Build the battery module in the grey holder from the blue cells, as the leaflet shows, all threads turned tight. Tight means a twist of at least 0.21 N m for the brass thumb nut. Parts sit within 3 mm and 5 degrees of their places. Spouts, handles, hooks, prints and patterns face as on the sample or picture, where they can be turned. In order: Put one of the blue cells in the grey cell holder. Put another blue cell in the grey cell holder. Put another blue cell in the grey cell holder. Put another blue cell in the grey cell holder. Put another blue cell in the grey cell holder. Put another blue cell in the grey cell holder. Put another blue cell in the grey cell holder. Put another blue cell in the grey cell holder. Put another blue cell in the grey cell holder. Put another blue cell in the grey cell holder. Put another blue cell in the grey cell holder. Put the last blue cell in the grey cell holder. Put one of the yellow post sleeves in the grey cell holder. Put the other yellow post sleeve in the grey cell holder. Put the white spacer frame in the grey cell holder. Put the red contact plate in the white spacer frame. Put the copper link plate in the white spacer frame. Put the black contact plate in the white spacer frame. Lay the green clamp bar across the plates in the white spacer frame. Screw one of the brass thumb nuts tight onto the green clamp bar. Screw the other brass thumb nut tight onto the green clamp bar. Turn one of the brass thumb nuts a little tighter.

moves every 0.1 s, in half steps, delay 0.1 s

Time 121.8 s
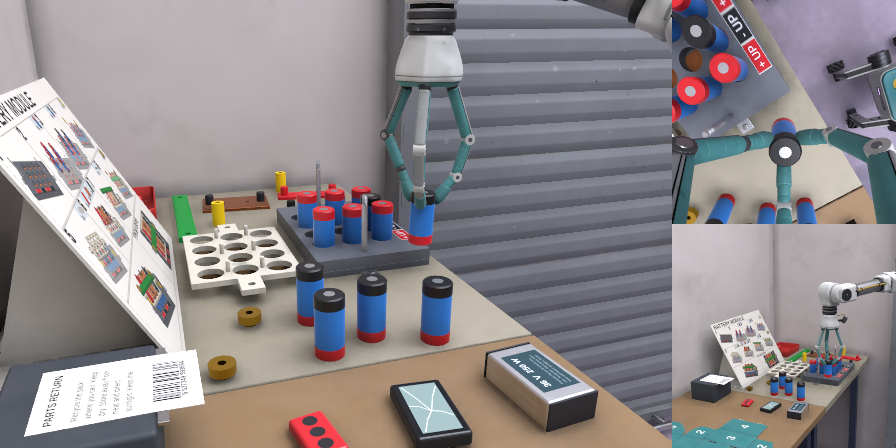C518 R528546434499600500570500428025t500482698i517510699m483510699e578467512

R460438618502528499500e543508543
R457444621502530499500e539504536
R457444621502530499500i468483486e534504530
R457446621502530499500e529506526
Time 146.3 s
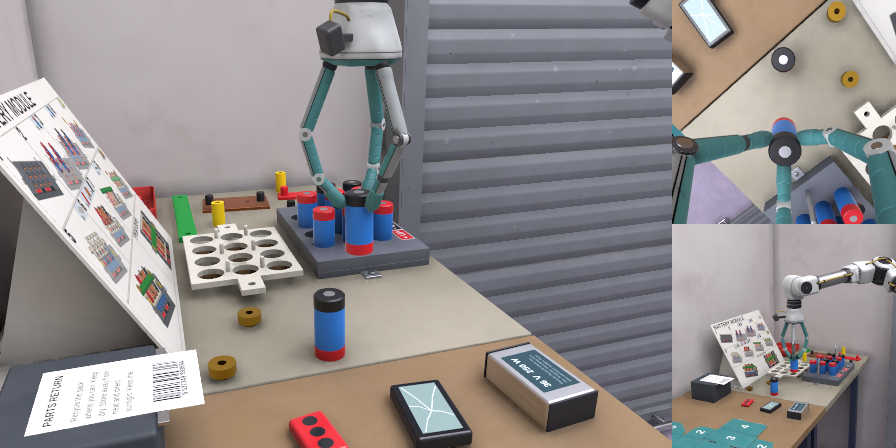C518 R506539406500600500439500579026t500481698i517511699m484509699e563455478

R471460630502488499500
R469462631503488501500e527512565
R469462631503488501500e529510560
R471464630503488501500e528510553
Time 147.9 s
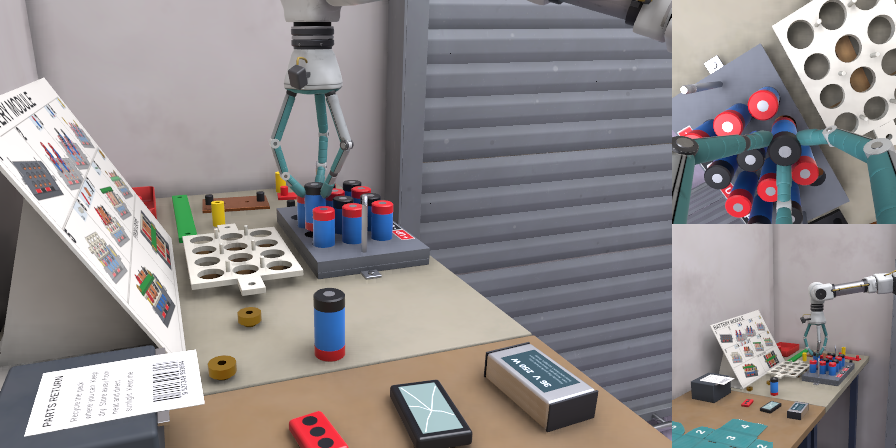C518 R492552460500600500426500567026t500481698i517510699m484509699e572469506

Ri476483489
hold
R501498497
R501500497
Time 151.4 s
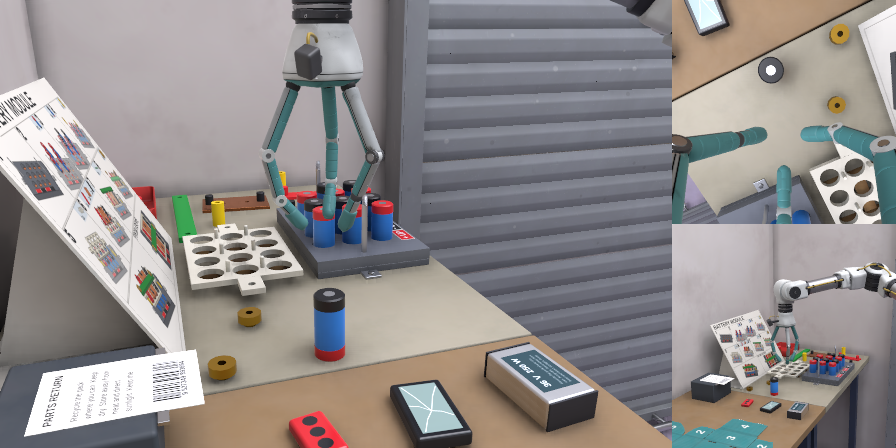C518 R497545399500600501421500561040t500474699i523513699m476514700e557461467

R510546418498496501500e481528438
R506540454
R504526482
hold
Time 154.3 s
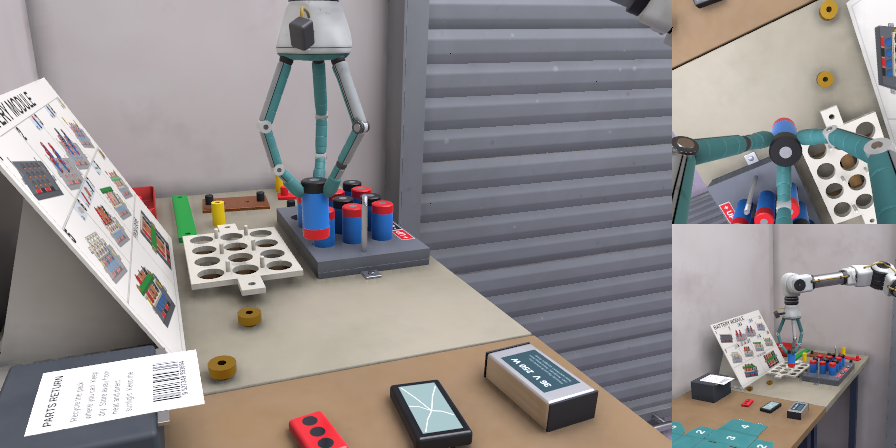C518 R494539417500600500419500559026t500482698i518510699m483510699e561460478

R485466636t500516495i477487491m523487491e530500568
R485466636
R486466638
R486466638
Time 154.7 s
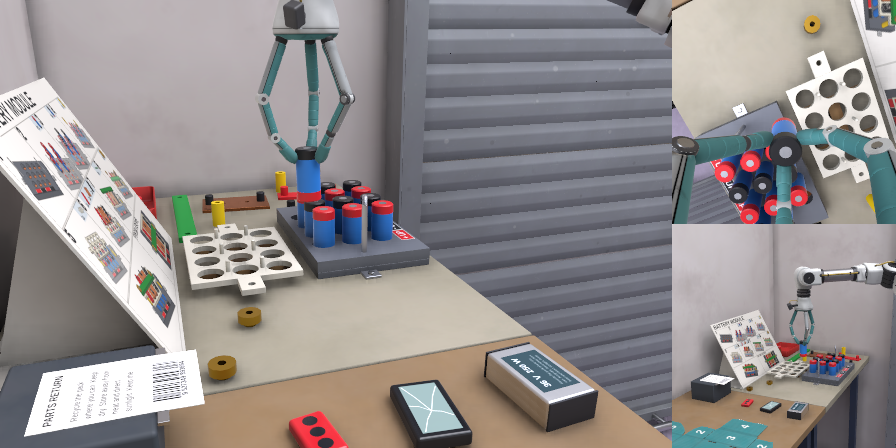C518 R490534440500600500419500559026t500482698i518510699m483510699e566460491

R488466637t500515495i477488491m522488491e522510547
R485470636e524510542
R486484633e519514537
R488506625i476487490m523488491e514524536
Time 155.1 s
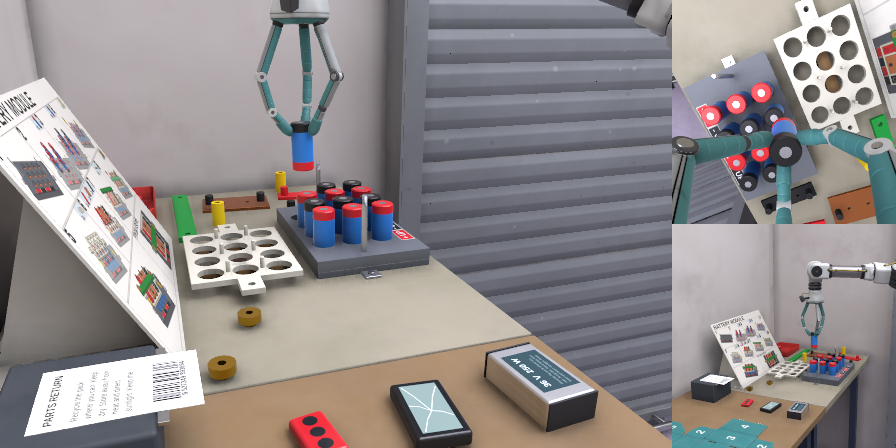C518 R487529464500600500419500559026t500482698i517510699m483510699e571462501

R492548601e508534532
R495584573t500516495m524487490
R498604539
R499604516
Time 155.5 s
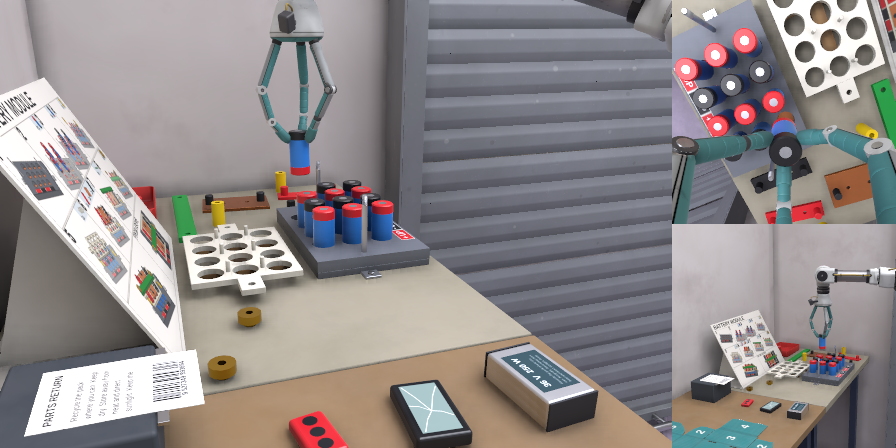C518 R485538480500600500419500559026t500482698i517510699m483510699e574466507

R501582502
R504556498
R504528498
hold
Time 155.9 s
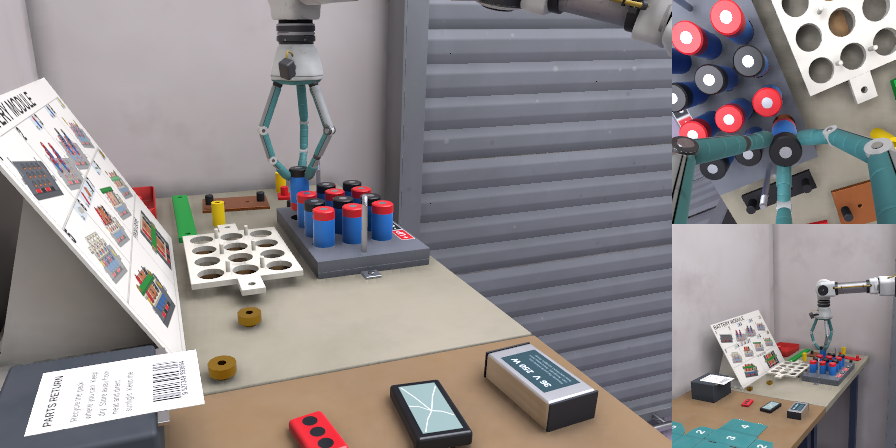C518 R485552482500600500419500559026t500482698i517510699m483510699e574473510

hold
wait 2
R503498496501500502500
R503502494504500503500t500515495m524488491
R503508494
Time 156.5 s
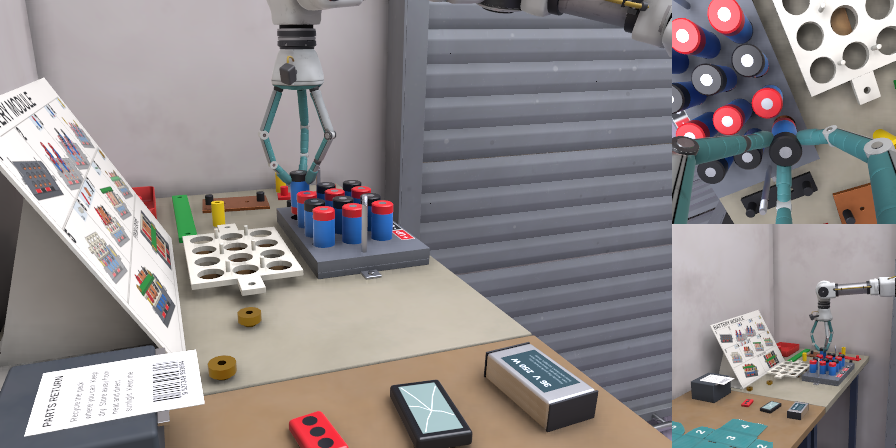C518 R485553482500600500419500559026t500482698i517510699m483510699e574474510

R503512496e498504496
R504518498e498504496
R504520498
R504518498
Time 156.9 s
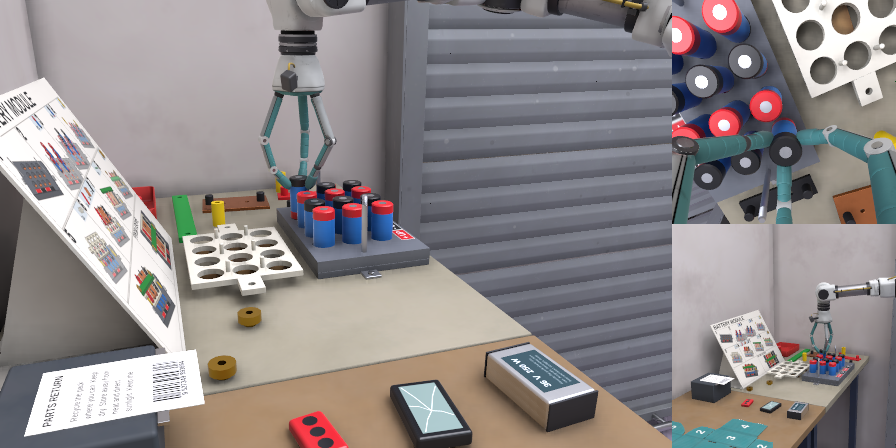C518 R485555481499600502420498559026t500482698i518510699m483510699e574474510

R504514498
R504508498
hold
Ri475487489m524488490
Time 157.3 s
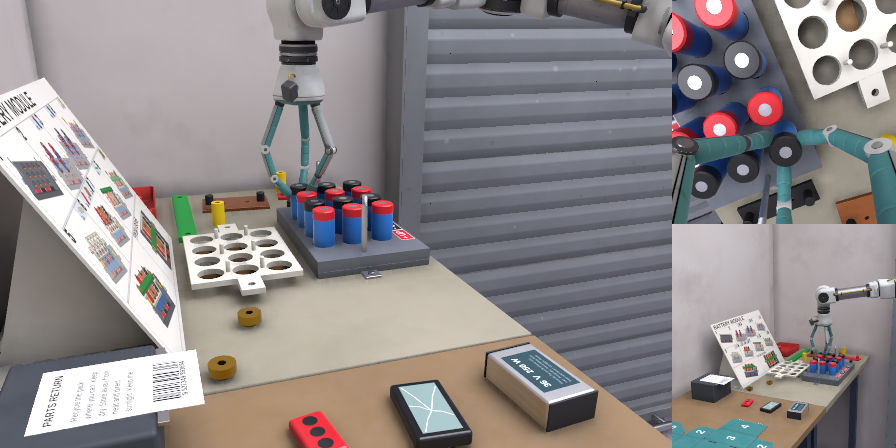C518 R485559481499600502419498559026t500482698i518510699m483510699e573475511

hold
hold
Rt500508498i487493496m513494496
R502494499t500501500i500500501m501500500
Rt500499500i501500500m499500500
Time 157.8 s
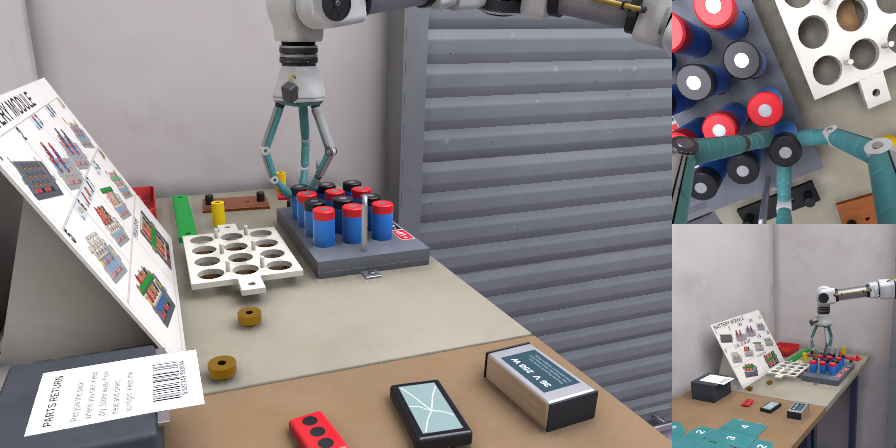C518 R485559481499600502419498559026t500482698i517510699m483510699e573475510

Rt500498500i501501500m499501500
R504486498t500498499i501501499m499501499
R501474497t500499501i499499500m500499500
R491454500503500501500t500499501i498499500m502499500
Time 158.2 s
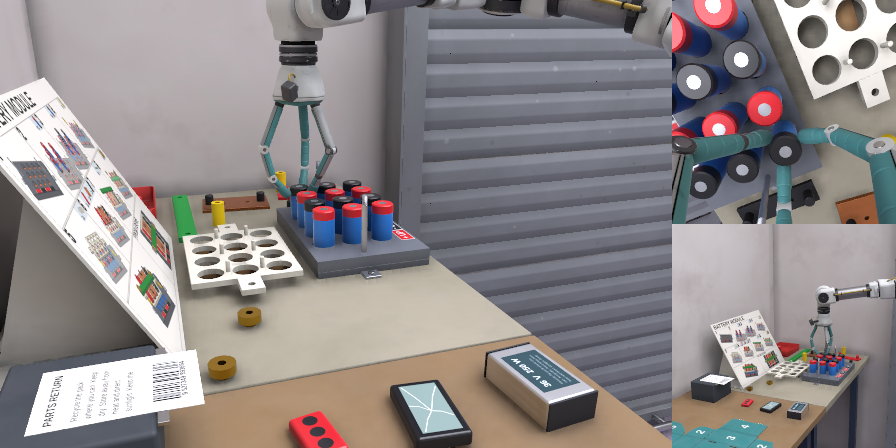C518 R485558482499600502419498559031t500479698i520512699m481511699e573475510

R477442503506500503500t500506499i490494497m510494497
R446448510514500506500t500511497i485491495m516491495
R421468516520500508500t500499501i502501501m498501501e443494426
R396490520525500509500e429510397
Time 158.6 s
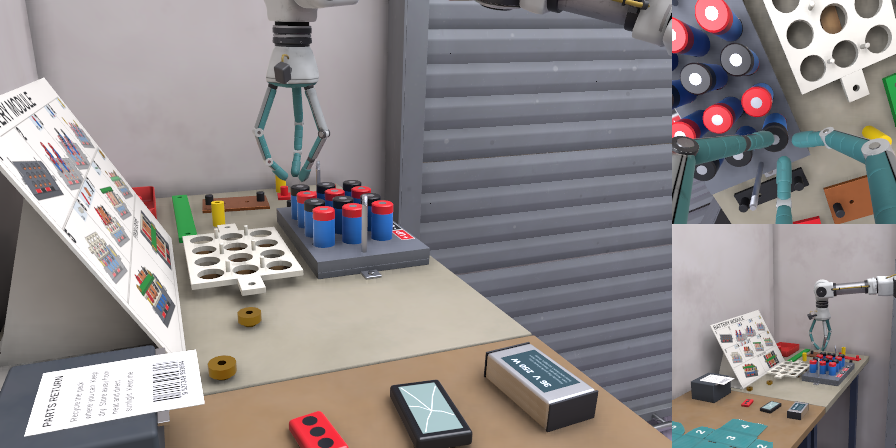C518 R482552482498600503419496559020t500482698i514508698m487508698e571472507

R383504522529500512500t500493502e422524380
R404506518525500509500
R443504512
hold
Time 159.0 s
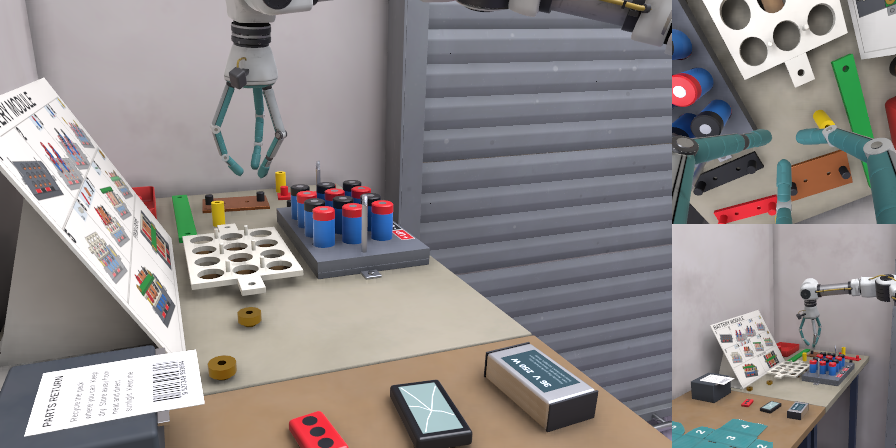C518 R462550487492598518420483558029t500479700i518511700m482510700e560474489

hold
hold
R504498498501500502500
hold
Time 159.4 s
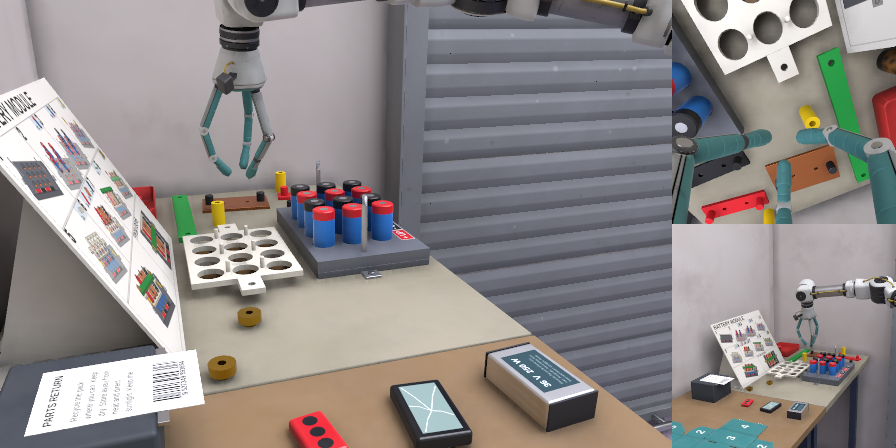C518 R459550488491597522420480557029t500479699i518511700m482510700e558476486

hold
hold
R497500499503500501500
R488502502504500503500
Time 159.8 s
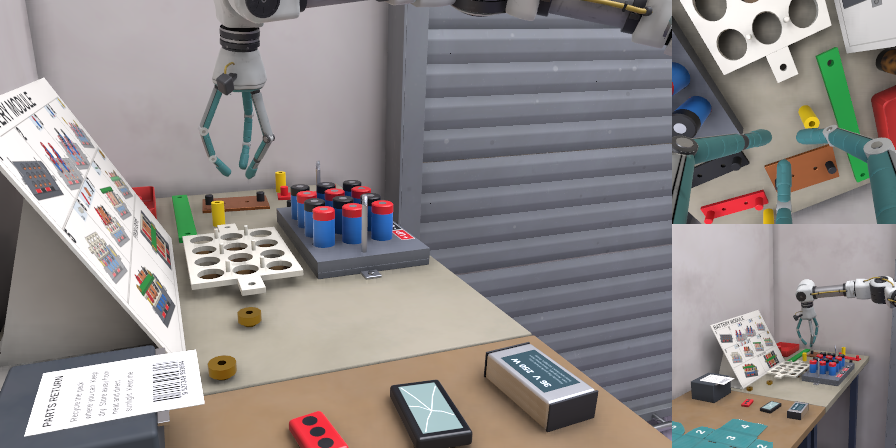C518 R459551488491597522420480557029t500479699i518511700m482510700e558476486

R471512504508500503500
R456522507512500505500
R454538506512500505500
R463550506512500505500
